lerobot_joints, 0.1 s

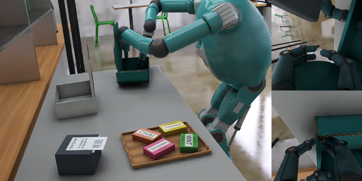R joints 101 60 -88 121 64 -70 1, 478 -117 34, 31 5 -95, 1 100 5, 4, tips 0 -9 142, 12 12 146, -12 11 146. L joints 85 24 -48 74 88 -59 -39, 557 -160 108, 2 -77 -64, 3 64 -77, 9, tips 0 17 133, 12 -9 131, -12 -9 131. Torso joints 416. Base. Camera 443 1693 550, 4 -93 -35, -100 -1 -8
{"right_j1.pos": 101.4, "right_j2.pos": 59.9, "right_j3.pos": -88.1, "right_j4.pos": 120.6, "right_j5.pos": 64.2, "right_j6.pos": -69.9, "right_j7.pos": 1.0, "right_grip.pos": 3, "right_thumb_x.pos": 0.0, "right_thumb_y.pos": -9.2, "right_thumb_z.pos": 142.2, "right_index_x.pos": 11.5, "right_index_y.pos": 12.0, "right_index_z.pos": 145.8, "right_middle_x.pos": -11.5, "right_middle_y.pos": 11.3, "right_middle_z.pos": 146.2, "left_j1.pos": 85.5, "left_j2.pos": 23.8, "left_j3.pos": -47.7, "left_j4.pos": 73.6, "left_j5.pos": 87.7, "left_j6.pos": -59.0, "left_j7.pos": -39.2, "left_grip.pos": 7, "left_thumb_x.pos": 0.0, "left_thumb_y.pos": 17.1, "left_thumb_z.pos": 133.4, "left_index_x.pos": 11.5, "left_index_y.pos": -8.6, "left_index_z.pos": 130.8, "left_middle_x.pos": -11.5, "left_middle_y.pos": -8.6, "left_middle_z.pos": 130.7, "t1.pos": 415.9, "forward.pos": 0.0, "left.pos": 0.0, "turn_left.pos": 0.0}

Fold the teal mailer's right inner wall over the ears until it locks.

{"right_j1.pos": 101.4, "right_j2.pos": 59.8, "right_j3.pos": -88.1, "right_j4.pos": 120.3, "right_j5.pos": 64.1, "right_j6.pos": -69.9, "right_j7.pos": 0.9, "right_grip.pos": 0, "right_thumb_x.pos": 0.0, "right_thumb_y.pos": 6.5, "right_thumb_z.pos": 133.9, "right_index_x.pos": 11.5, "right_index_y.pos": 2.7, "right_index_z.pos": 142.5, "right_middle_x.pos": -11.5, "right_middle_y.pos": -6.8, "right_middle_z.pos": 137.1, "left_j1.pos": 84.2, "left_j2.pos": 23.5, "left_j3.pos": -47.3, "left_j4.pos": 72.6, "left_j5.pos": 88.5, "left_j6.pos": -58.4, "left_j7.pos": -41.5, "left_grip.pos": 11, "left_thumb_x.pos": 0.0, "left_thumb_y.pos": 22.4, "left_thumb_z.pos": 135.3, "left_index_x.pos": 11.5, "left_index_y.pos": -8.0, "left_index_z.pos": 130.5, "left_middle_x.pos": -11.5, "left_middle_y.pos": -8.1, "left_middle_z.pos": 130.4, "t1.pos": 415.8, "forward.pos": -0.1, "left.pos": 0.0, "turn_left.pos": 0.0}
